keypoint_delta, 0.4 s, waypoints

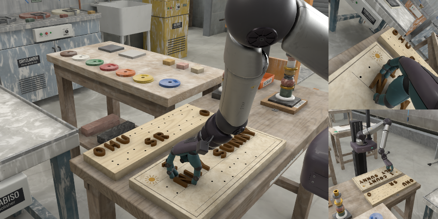R 60 554 736, 0 100 0, -86 0 51, 48, tips 14 15 125, 24 79 125, 6 76 125, -10 43 56, -22 42 51. Base. Camera 601, 0 43 90, 100 -1 0

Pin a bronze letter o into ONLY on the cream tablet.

R491480505507500497494500504t500497500i500503500m500506500r500498508l501498506 B500500500
